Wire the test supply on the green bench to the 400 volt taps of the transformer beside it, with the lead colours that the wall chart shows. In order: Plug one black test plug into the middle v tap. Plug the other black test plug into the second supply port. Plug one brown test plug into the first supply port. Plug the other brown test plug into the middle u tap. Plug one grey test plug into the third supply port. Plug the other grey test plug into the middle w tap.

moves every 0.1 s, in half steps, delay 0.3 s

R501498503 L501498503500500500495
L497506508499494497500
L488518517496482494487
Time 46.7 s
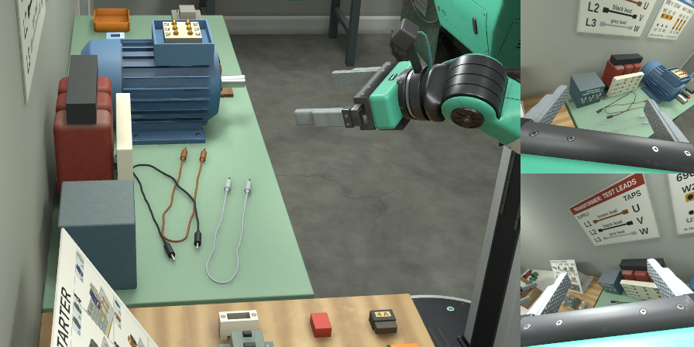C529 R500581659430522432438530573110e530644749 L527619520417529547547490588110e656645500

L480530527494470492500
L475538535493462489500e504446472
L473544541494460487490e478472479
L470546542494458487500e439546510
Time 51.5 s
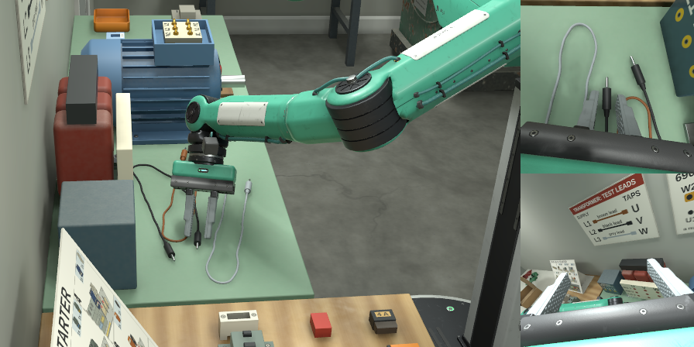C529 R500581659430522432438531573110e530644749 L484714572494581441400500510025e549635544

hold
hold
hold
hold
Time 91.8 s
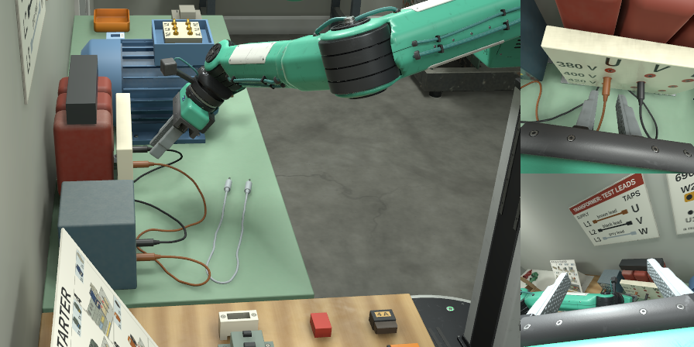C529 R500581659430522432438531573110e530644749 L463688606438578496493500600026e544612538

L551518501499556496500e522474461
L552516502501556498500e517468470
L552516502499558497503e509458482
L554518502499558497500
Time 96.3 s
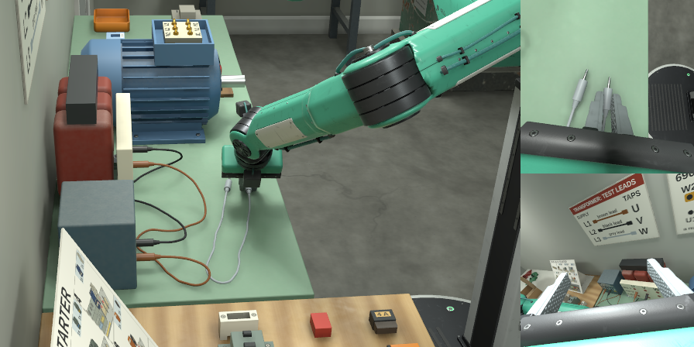C529 R500581659430522432438531573110e530644749 L506714620496583556600500507011e552616526

L483452471500458500500e494424492
L472462454500452500500e509454480
L467476439500448500500e529496461
L462486429502446501500
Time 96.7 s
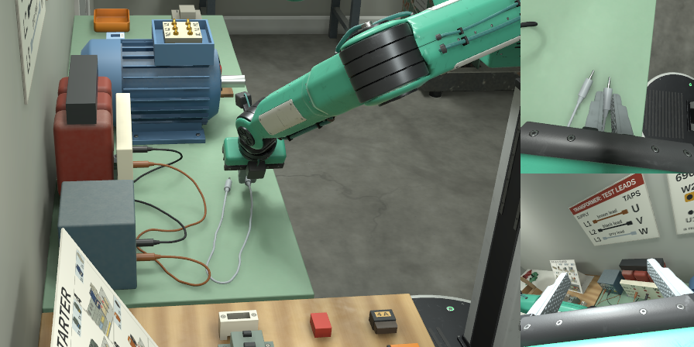C529 R500581659430522432438531573110e530644749 L505708618488583555598500521011e550605525

L460494422502446501500
L458496421500446500500
L458494421500446500500
L458494421499448502500e535532472
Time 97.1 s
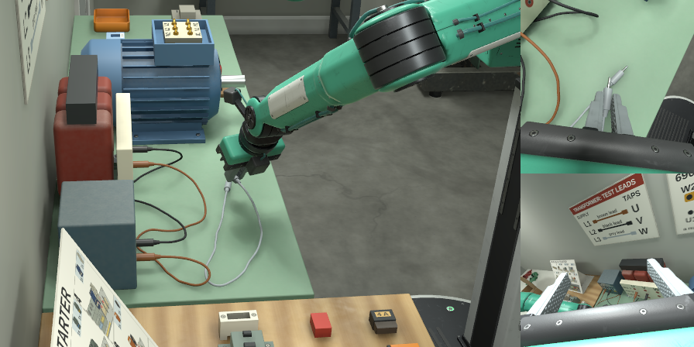C529 R500581659430522432438531573110e530644749 L497702606469583547584500555011e555601518

L459494419499448502500e528528480
L459494419499446502500e522526487
L463496421500446500500e518526492
L462498429499448502500e506524502
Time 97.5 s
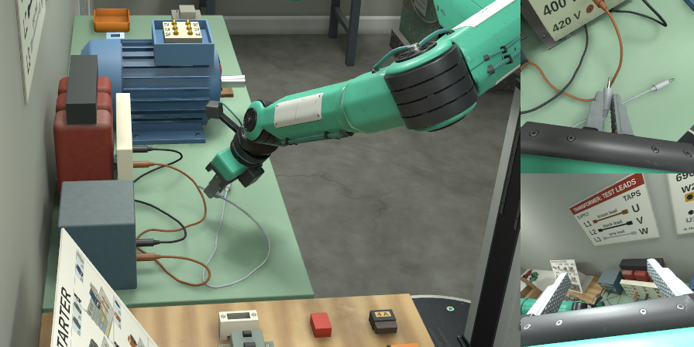C529 R500581659430522432438531573110e530644749 L488701590454583532557500582011e565610509

L463502438499450502500
L465510456499456502500
L468512470500462500500
L476514483500470500500
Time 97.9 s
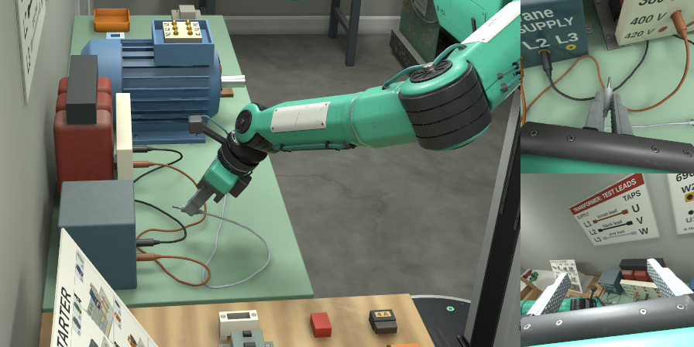C529 R500581659430522432438531573110e530644749 L479701573444582512522500598011e569615507

L483512489499478502500
hold
L499500497500496500500
hold
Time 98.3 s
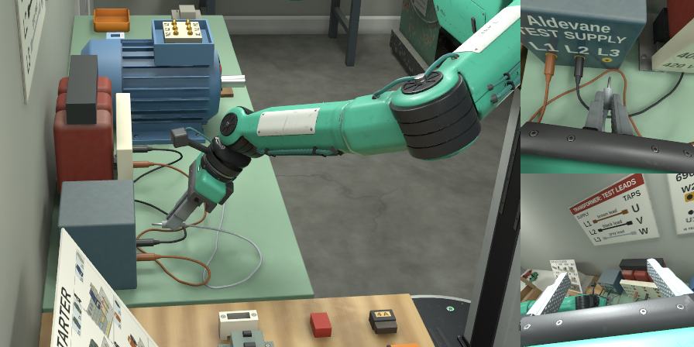C529 R500581659430522432438531573110e530644749 L472703565443582496493500600011e567620511

L502498501
hold
L496498501
L489500500500498500500
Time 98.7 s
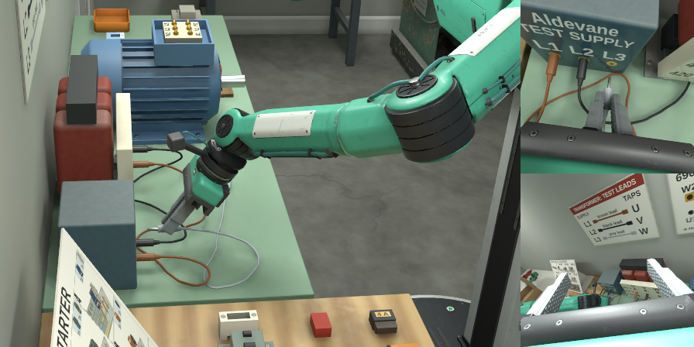C529 R500581659430522432438531573110e530644749 L471705565443582493488500599011e566621512

L485498499
L485498499
L486498497e488496510
L488498498499500502500e488496510
L490498499
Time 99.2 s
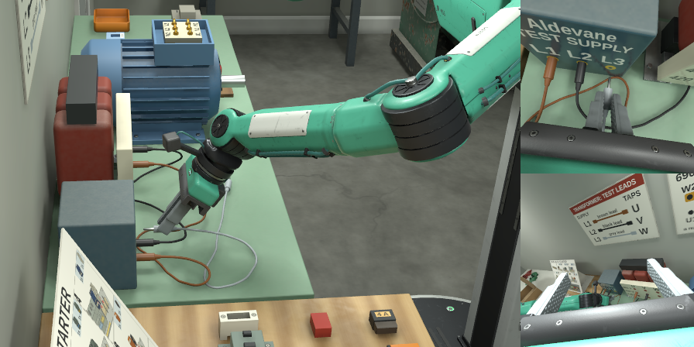C529 R500581659430522432438531573110e530644749 L469705565443582493487500599011e565622514

L490498499
L488498498
L484498498500500500500
L484498498
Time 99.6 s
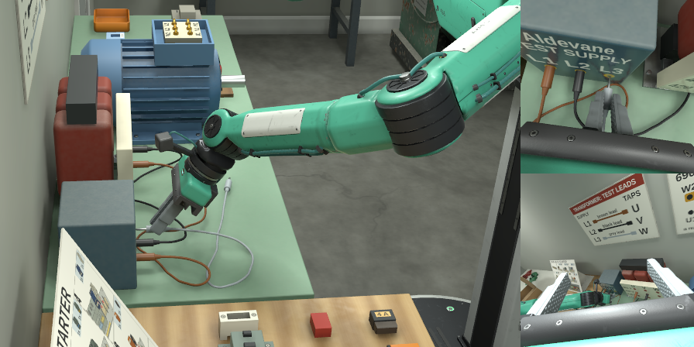C529 R500581659430522432438531573110e530644749 L466705564443582492487500599011e563621515

L480498497
L480498497
L475498498
L472498496
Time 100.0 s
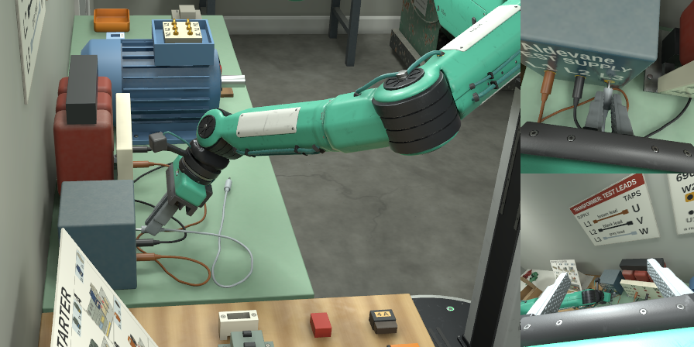C529 R500581659430522432438530573110e530644749 L464705564444582492486501599012e562621517

L470498496
L472498496
hold
hold
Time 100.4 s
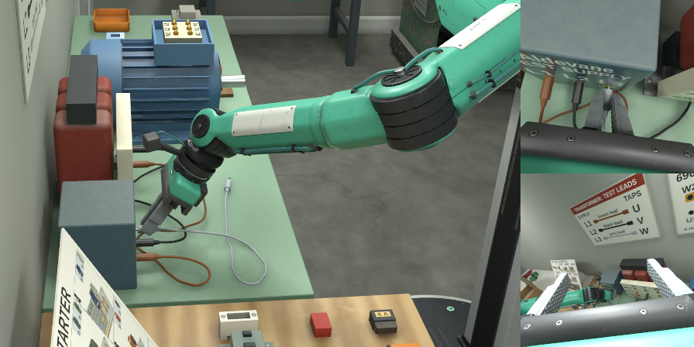C529 R501581659430522432438530573110e530644749 L462705564445583492486501599012e560621518

L496498501
L506498502
L508498503
hold
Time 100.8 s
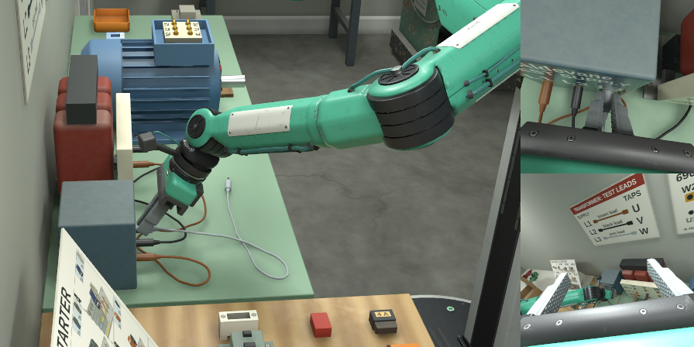C529 R500581659430522432438530573110e530645749 L461705563445583492486501599012e560621519

hold
hold
hold
hold
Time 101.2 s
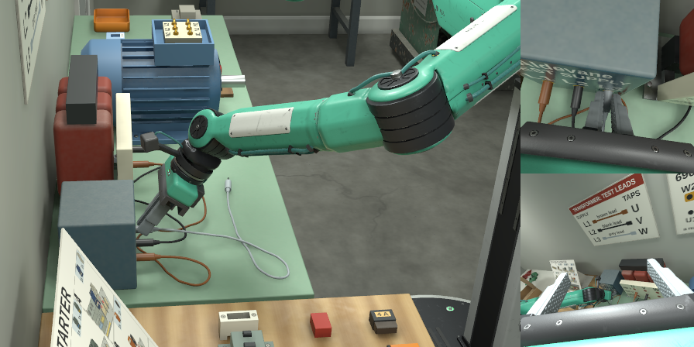C529 R499581659430522432439531573110e530644749 L461705563443582492486501599012e561621518

L503498503
L503498503500500500514
hold
L502498501
hold
